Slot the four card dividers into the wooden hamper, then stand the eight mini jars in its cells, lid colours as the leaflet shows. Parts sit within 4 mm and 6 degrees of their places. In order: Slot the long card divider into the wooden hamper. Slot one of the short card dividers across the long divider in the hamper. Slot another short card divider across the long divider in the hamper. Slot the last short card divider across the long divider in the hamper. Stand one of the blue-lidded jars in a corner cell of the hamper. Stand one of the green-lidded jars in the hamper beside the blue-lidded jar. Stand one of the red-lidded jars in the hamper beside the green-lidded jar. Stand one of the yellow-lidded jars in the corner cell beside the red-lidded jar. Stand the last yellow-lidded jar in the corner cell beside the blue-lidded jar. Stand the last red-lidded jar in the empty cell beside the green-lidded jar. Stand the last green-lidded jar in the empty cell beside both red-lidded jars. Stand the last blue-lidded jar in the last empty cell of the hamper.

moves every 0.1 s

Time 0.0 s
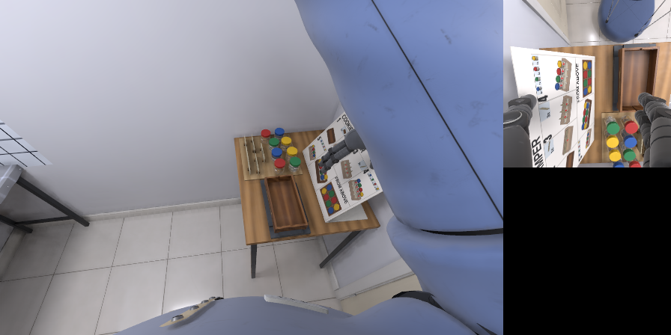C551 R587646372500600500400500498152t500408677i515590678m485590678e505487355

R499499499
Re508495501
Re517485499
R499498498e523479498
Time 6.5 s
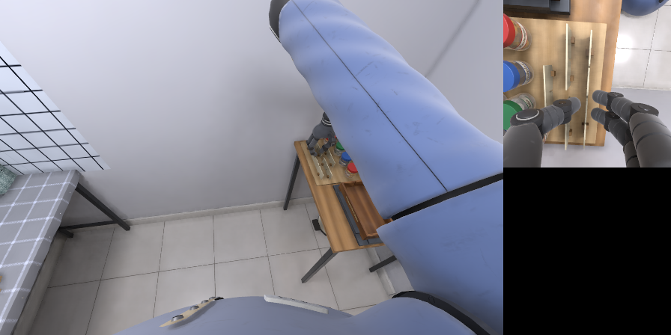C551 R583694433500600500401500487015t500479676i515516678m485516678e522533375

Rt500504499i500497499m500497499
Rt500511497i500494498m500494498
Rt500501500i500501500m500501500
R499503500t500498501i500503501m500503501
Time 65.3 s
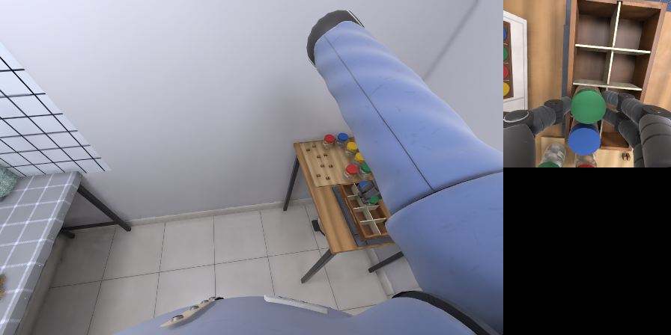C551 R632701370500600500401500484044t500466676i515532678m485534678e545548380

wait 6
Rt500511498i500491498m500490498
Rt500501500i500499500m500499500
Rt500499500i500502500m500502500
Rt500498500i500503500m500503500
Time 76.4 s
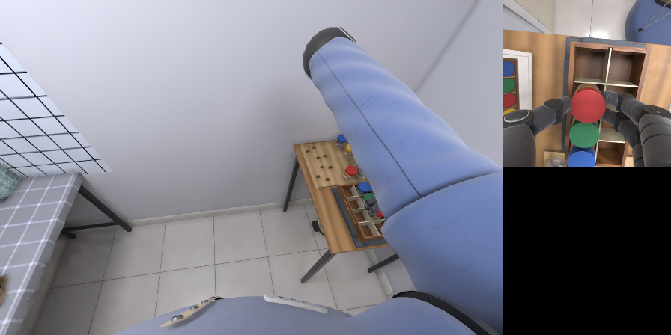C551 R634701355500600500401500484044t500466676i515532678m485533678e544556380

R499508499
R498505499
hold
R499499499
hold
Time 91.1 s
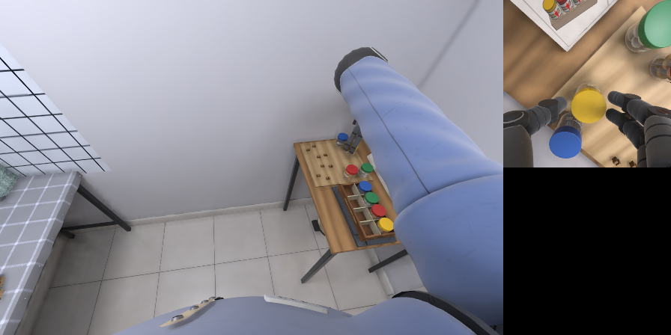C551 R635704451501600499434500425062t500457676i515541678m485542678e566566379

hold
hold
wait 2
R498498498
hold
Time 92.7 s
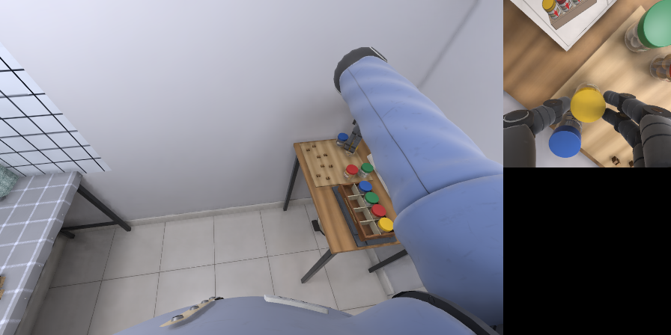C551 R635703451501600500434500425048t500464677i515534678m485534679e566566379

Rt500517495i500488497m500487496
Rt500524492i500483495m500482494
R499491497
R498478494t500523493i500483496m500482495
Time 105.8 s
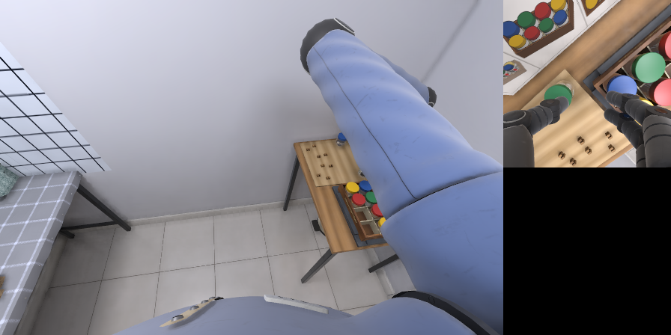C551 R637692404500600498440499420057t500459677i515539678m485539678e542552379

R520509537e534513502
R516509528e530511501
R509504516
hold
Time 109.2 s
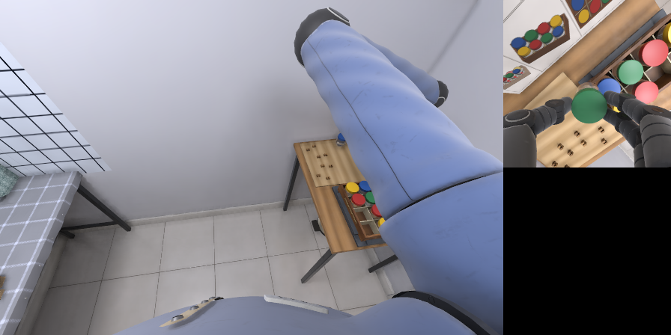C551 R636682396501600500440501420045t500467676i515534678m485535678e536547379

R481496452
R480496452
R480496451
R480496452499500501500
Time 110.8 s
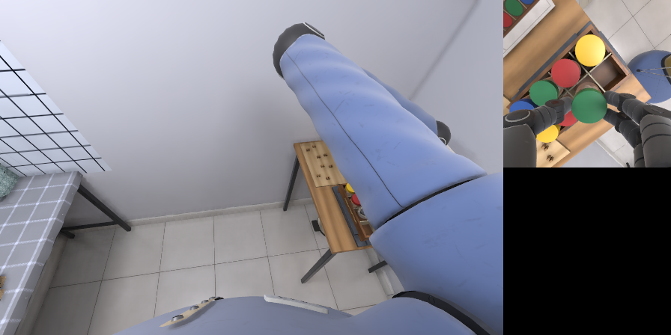C551 R620690354499600498439498421045t500467676i515534678m485535678e526553377

R500510499
R499513499
R498515499
R498514499
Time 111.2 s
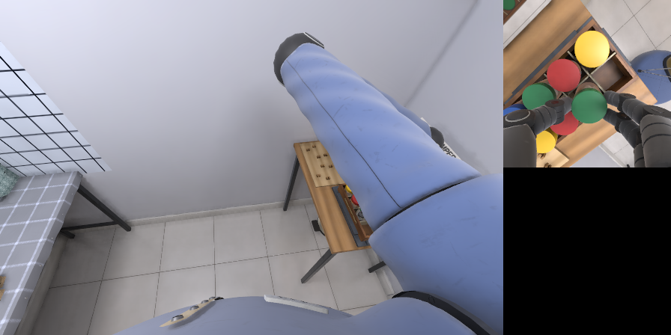C551 R620696354499600498439498421045t500467676i515534678m485535678e527558377

R499512499
R499508499
R499505499
hold
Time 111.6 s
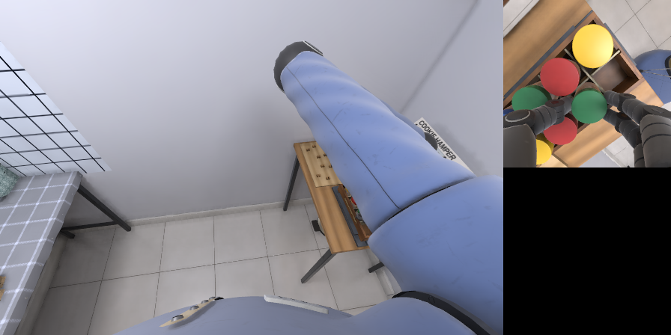C551 R620701354499600498439498421045t500467676i515534678m485535678e527562377

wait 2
Rt500511497i500491498m500490498
Rt500499500i500499500m500499500
Rt500499500i500501500m500501500
Rt500498500i500503500m500503500
Rt500497500i500504500m500504500
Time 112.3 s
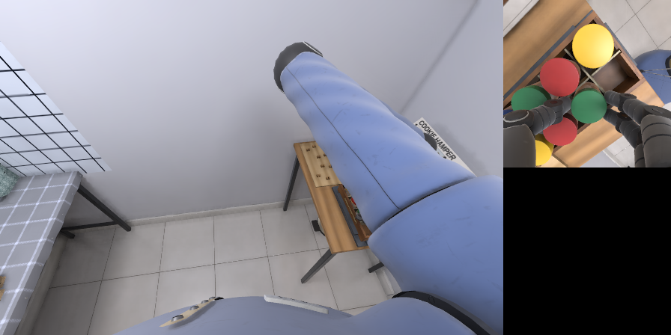C551 R620701354499600498439498421049t500465676i515535678m485536678e527562377

Ri500504500m500504500
hold
Rt500497500i500501500m500501500
R499492501
R500479503m500499500
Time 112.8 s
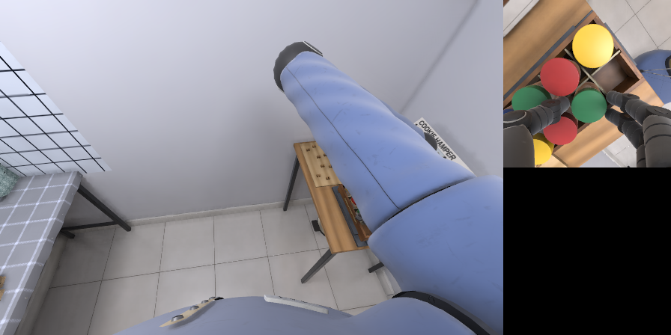C551 R620700354499600498439498421057t500461676i515539678m485540678e527561377

R500470513500501500500
R501470527500503500500
R502477540500504500500e501478501
R503486549500504500500e505483502
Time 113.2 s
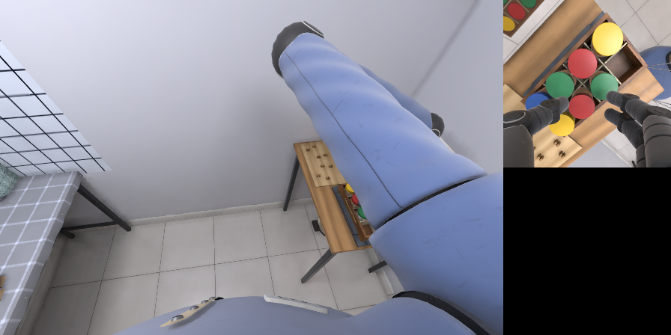C551 R621688366499600499436498423057t500460676i515539678m485539678e525551377

R504495552500505500500e507492502
R504499553500506499500e508497502
R503502552500506499500
R502503553501506499500
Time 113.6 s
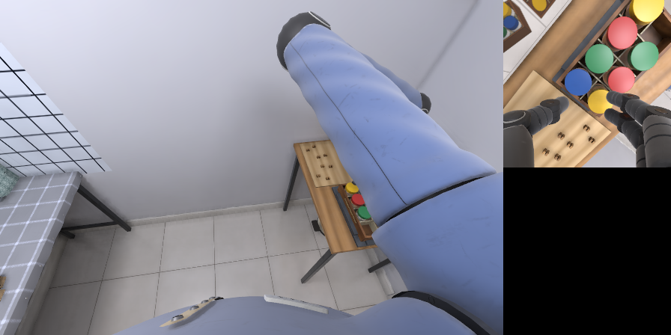C551 R623689390499600498430498429057t500460676i515539678m485539678e528548377

R502504552501506499500
R503503552502506499500
R503503553502506499500
R503503553501506499500
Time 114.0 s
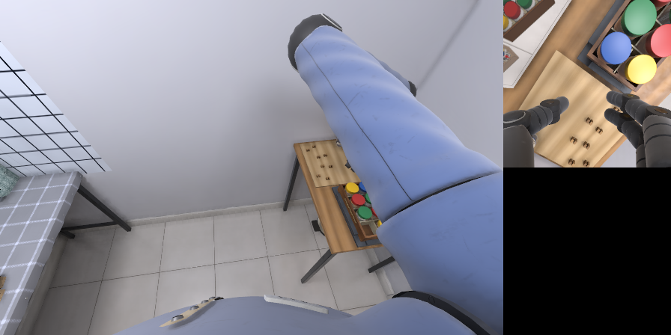C551 R624691414500600498423499436057t500460676i515539678m485539678e535550379

R504503552501506500500e533504504
R503504553502507500500e538506505
R503503553502506499500
R503502553502505499500
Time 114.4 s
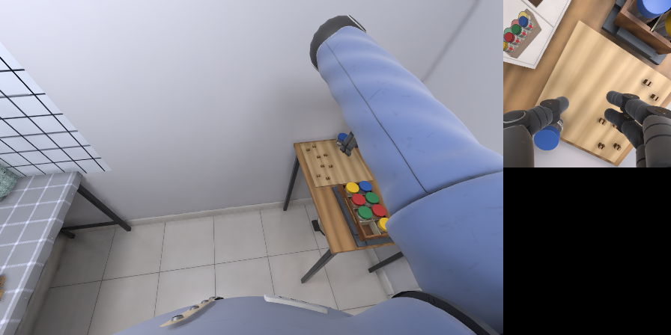C551 R626693438500600498417499444057t500460676i515539678m485539678e549551380

R503505551501505499500
R503503551501505500500
R503503547502505500500
R503502541502504500500e556535491
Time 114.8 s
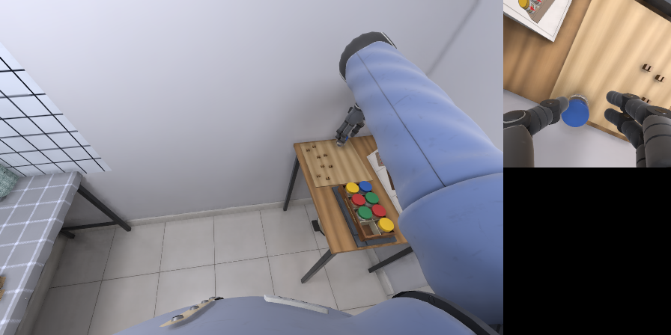C551 R627696461501600498413500451057t500460676i515539678m485539678e569559379

R501501527502502500500e546533490
R500499510e527520493
hold
hold
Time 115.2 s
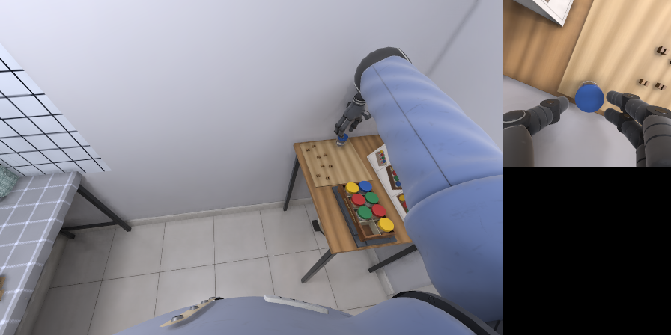C551 R628696469501600499412500453057t500460676i515539678m485539678e578565378

hold
hold
hold
R499500496
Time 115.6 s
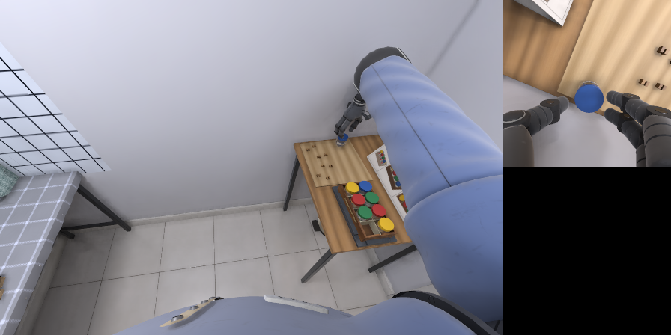C551 R628696469501600499412500452057t500460676i515539678m485539678e578565378

hold
R498498497
hold
hold
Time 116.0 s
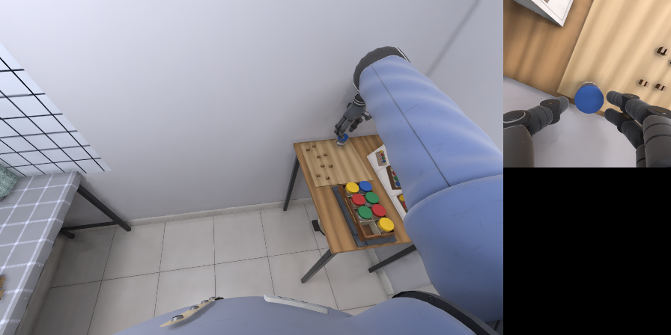C551 R628696469501600499412500452057t500460676i515539678m485539678e578565378

R498507498t500497500i500502500m500502500
R497515498
R497517497i500502500
R498514497
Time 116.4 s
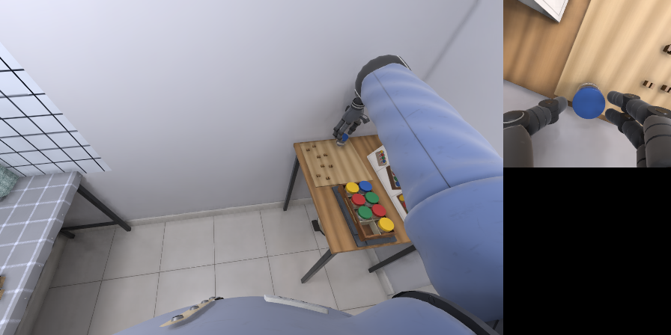C551 R628702469501600499412500452061t500458676i515541678m485541678e580570377

R498506497
R498500497
hold
hold
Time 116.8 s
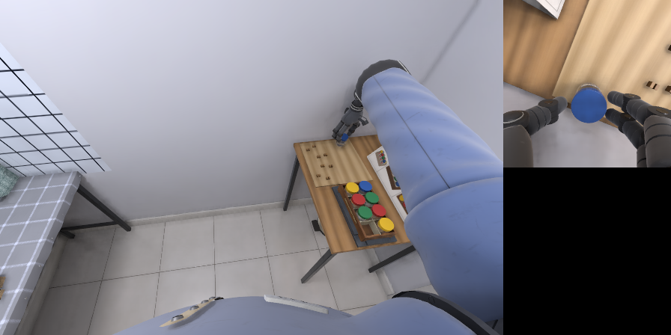C551 R628704469501600499412500452061t500457676i515541678m485541678e581572376

hold
hold
hold
R497498496
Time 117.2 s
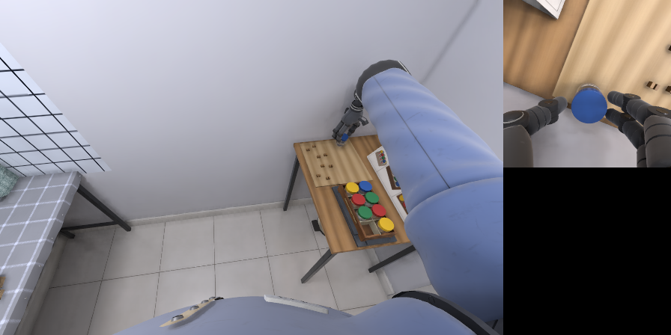C551 R628704469501600499412500452061t500457676i515541678m485541678e581572376

hold
hold
hold
Rt500504500i500496500m500495500
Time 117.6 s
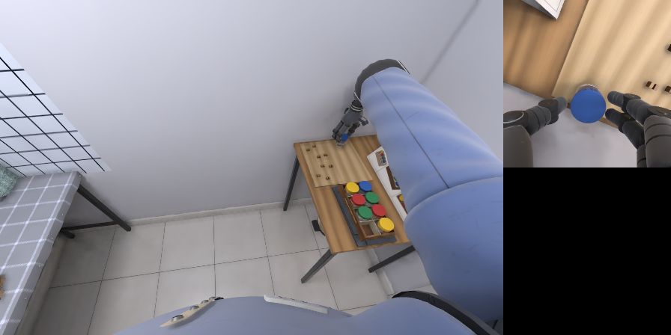C551 R628704469501600499412500452061t500457676i515541678m485541678e581571376

Rt500505500i500495500
Rm500495500
Rt500505500i500495500m500494500
Rt500505500i500495500m500494500
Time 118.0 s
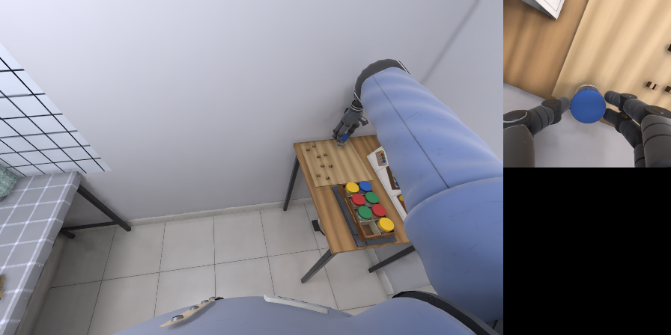C551 R627704468501600499412500452050t500463677i515535678m485535678e581571376

Rt500505500i500495500m500494500
R498496497t500499500i500495500m500499499
R498485497t500504499i500497500m500496499
R498474494t500513497i500492498m500489497
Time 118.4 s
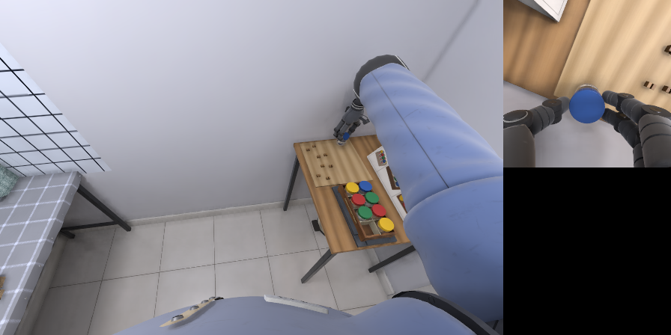C551 R628702468501600499412500452048t500463677i515532678m485533678e579569377

R496470482500499500500t500523493i500487496m500484496e475484505
R495471468500497500500t500524492i500484495m500482495e460483506
R494477457499496500500t500524493i500483495m500481495e457484503
R496486450499497500500t500523493m500480495
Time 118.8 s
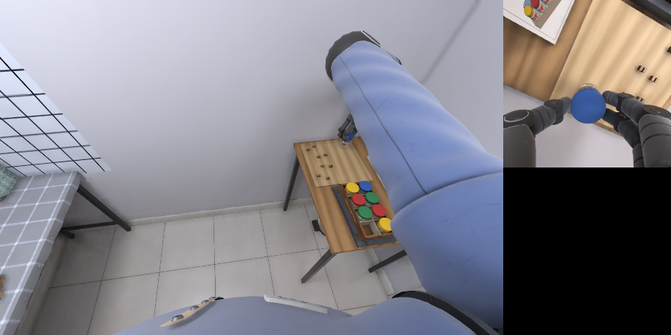C551 R627689454500600501414501449044t500466676i515532678m485533678e559558380

R497492447499496500500e468489500
R497493447498496500500e473492499
R497493448498496500500e476496498
R496494447498495500500e478499498
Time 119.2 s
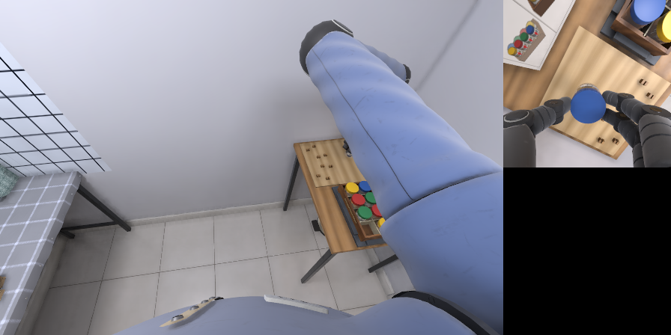C551 R626687431500600501418500443044t500466676i515532678m485533678e541552379

R496493447499495500500
R496493448499495500500
R496493447498495500500
R496494447498495500500
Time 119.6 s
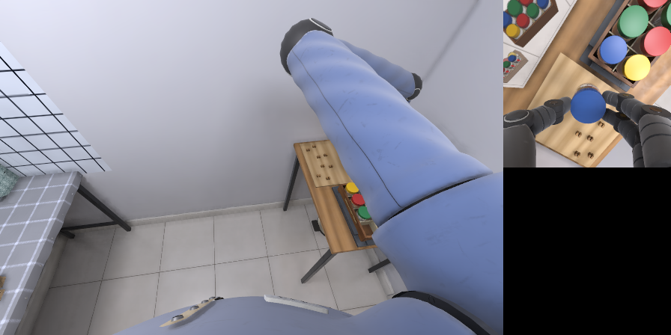C551 R625684408500600500422501437044t500466676i515532678m485533678e530551378

R496494447499495500500
R497493448499495500500e491500498
R497493448499495501500
R496493448498495501500e500493501
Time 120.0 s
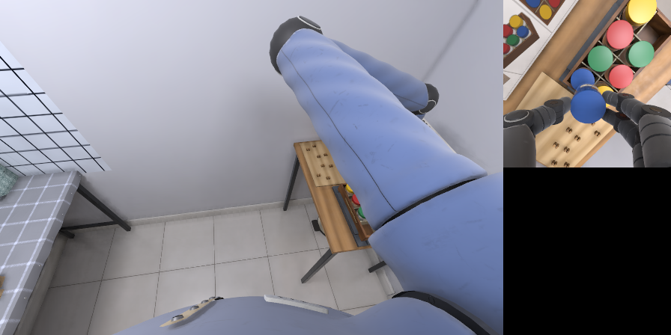C551 R624680385500600500427501431044t500466676i515532678m485533678e524550376

R496493448498496500500e501493501
R496493447499496500500
R496494448499495500500
R496493448499495501500
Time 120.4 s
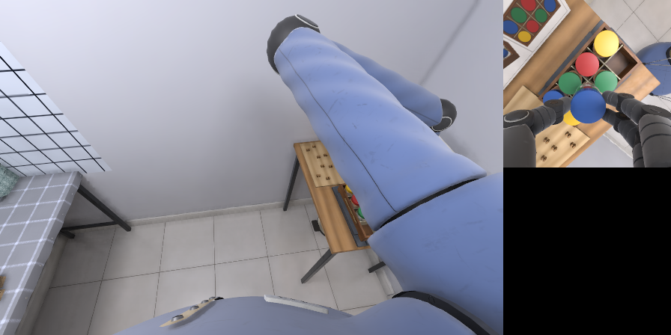C551 R622679362500600500433500426044t500466676i515532678m485533678e522549376

R497493449499496501500
R497495450499496500500e522480504
R497505456499496500500
R497516464499497501500
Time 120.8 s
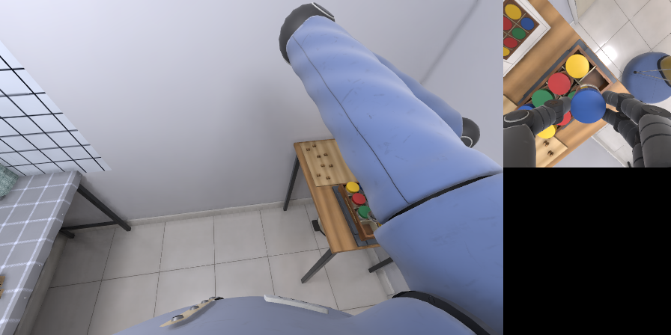C551 R621679342500600500437500422044t500466676i515532678m485533678e529544378

R498524478499498501500
R499525492499499500500
R498516497499499500500
hold
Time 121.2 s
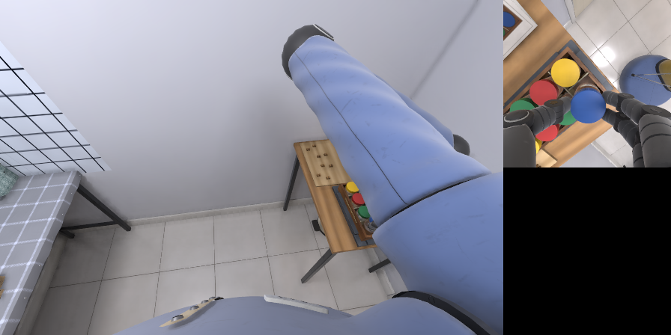C551 R621688338499600498439498421044t500466676i515532678m485533678e531554378

hold
hold
hold
hold
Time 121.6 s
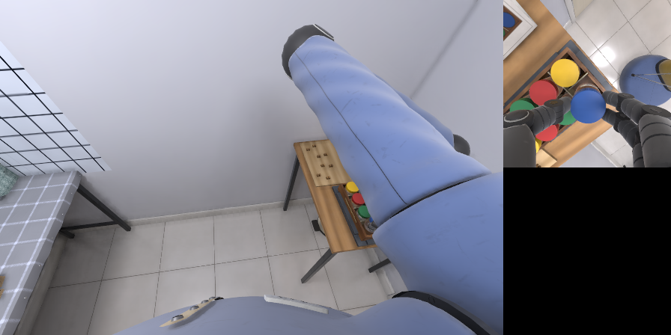C551 R621687338499600499439498421044t500466676i515532678m485533678e531554378

R500498501
R500498502
hold
hold
R499499499
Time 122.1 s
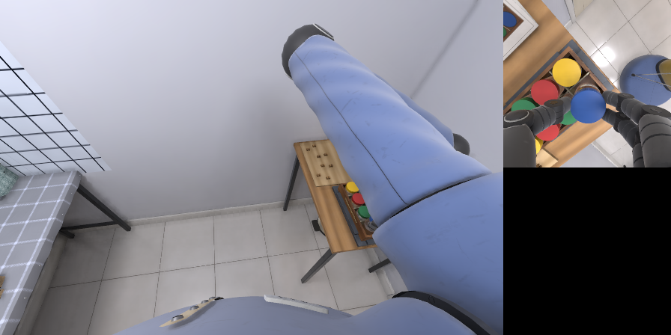C551 R621687339499600498439498421044t500466676i515532678m485533678e531554378

R500501498500500499500
R500504498
R499507499
R499509499
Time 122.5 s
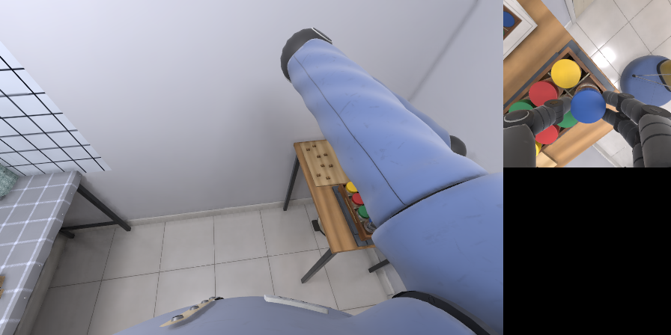C551 R622690339500600498439499421044t500466676i515532678m485533678e531556378

R499513499
R499516498500500499500
R499515498
R499511499
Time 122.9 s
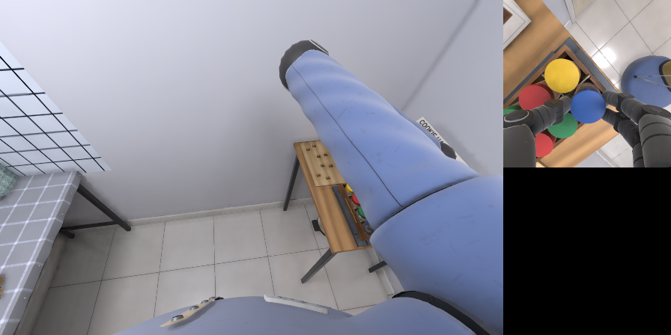C551 R621697338501600498439499421044t500466676i515532678m485533678e530562377

R499508499
R499505499
hold
hold
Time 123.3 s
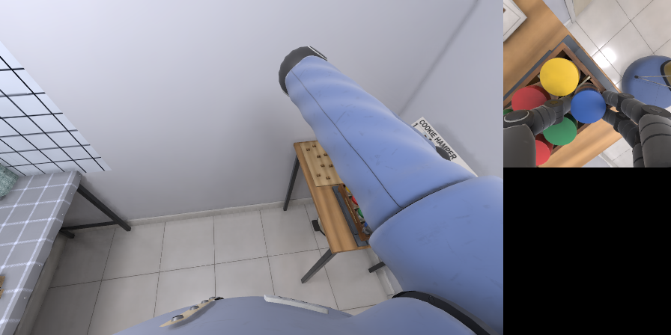C551 R621700338501600498439499421044t500466676i515532678m485533678e530564377

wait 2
Rt500517495i500486496m500485496
Rt500506499i500495499m500495499
Rt500499500i500501500m500501500
R499499499t500498500i500502500m500502500
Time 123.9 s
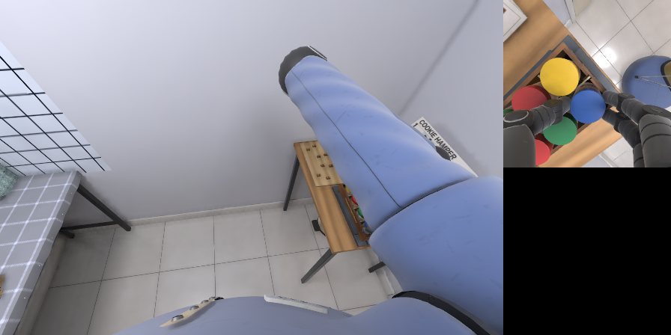C551 R622700339501600498439499421047t500464676i515533678m485534678e530564377

Rt500497500i500503500m500503500
Rt500497500i500504500m500504500
Rt500496500i500505500m500505500
Rt500498500m500503500
hold
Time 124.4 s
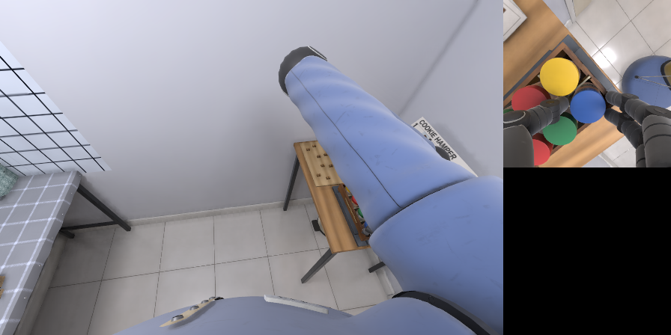C551 R621700339501600498439499421056t500460676i515539678m485539678e530564377

hold
R499497499
R499488499e503490501
R499479499
R500471499
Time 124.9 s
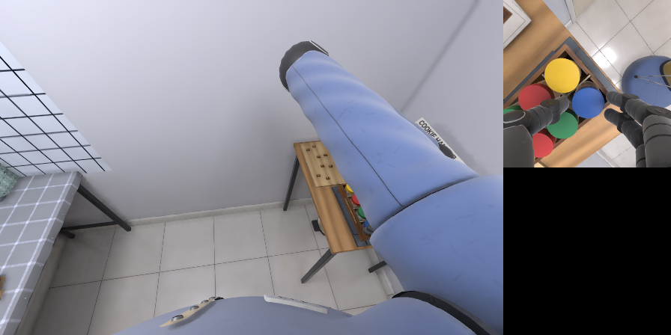C551 R621696339501600498439499421057t500460676i515539678m485539678e530561377

R499467499
R499462499
R499460499
R499462499
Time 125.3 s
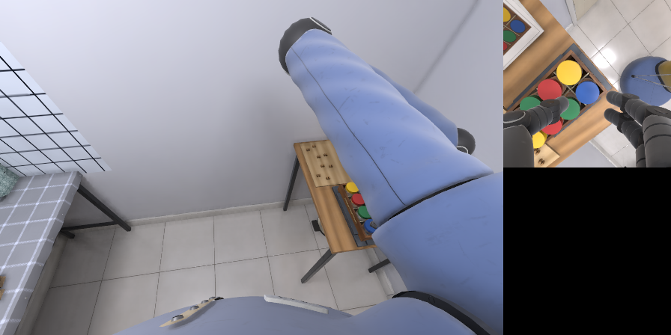C551 R622680339501600499439500421057t500460676i515539678m485539678e529549378

R500468499e501473500
R500481499e503483500
Re503497500
hold
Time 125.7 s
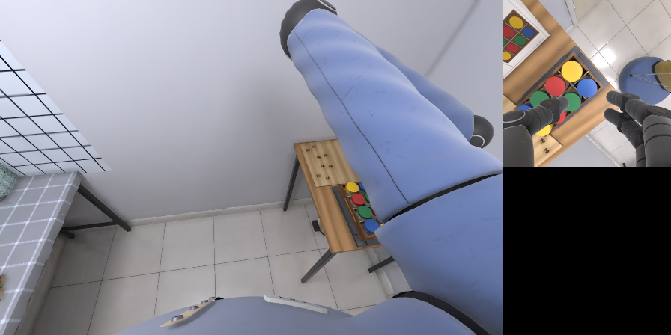C551 R622672339501600498439499421057t500460676i515539678m485539678e529541378

hold
hold
hold
hold
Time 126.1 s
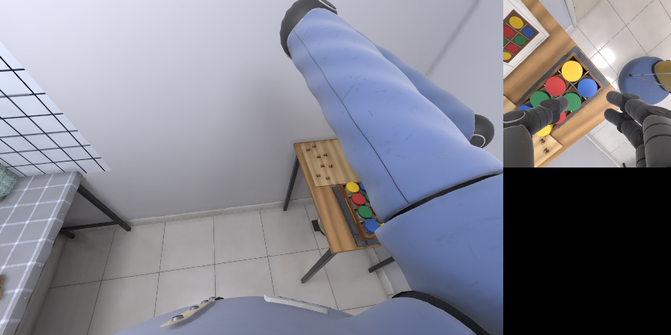C551 R622672339501600498439499421057t500460676i515539678m485539678e529541378

hold
hold
hold
hold
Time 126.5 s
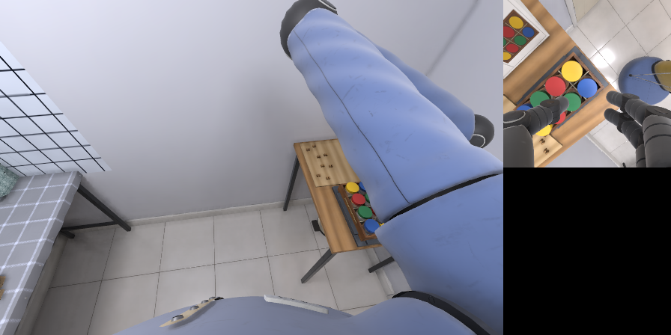C551 R622672339501600498439499421057t500460676i515539678m485539678e529541378

done
